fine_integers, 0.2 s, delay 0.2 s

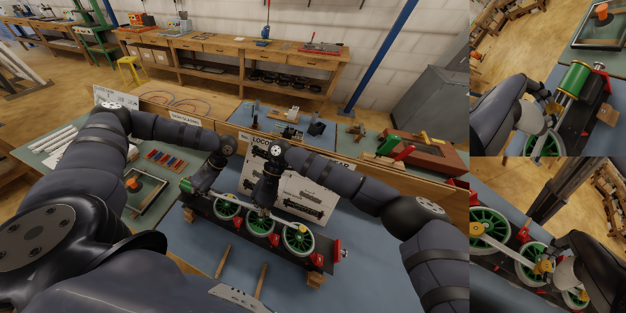R 382 43 179, 0 0 -100, -100 -3 0, 15, tips 8 32 123, 24 61 125, 7 64 126, -10 41 57, -21 41 52. L 349 283 180, 0 -1 -100, 86 -51 0, 16, tips 18 -31 124, 23 -64 125, 6 -60 123, -9 -41 58, -21 -41 52. Base. Camera 122 34 720, 60 30 -74, 45 -89 0
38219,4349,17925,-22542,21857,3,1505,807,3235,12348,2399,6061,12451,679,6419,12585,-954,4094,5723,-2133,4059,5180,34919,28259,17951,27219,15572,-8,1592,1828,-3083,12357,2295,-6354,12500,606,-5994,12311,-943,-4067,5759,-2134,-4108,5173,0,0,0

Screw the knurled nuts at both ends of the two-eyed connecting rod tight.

38135,4499,17988,-22583,21827,-21,221,1142,3684,12294,2320,5967,12439,625,6123,12478,-1008,4151,5666,-2094,4049,5174,34789,28437,18025,27236,15538,-3,194,1787,-3740,12156,2363,-5946,12361,624,-5799,12210,-931,-4144,5696,-2120,-4163,5108,7,0,1
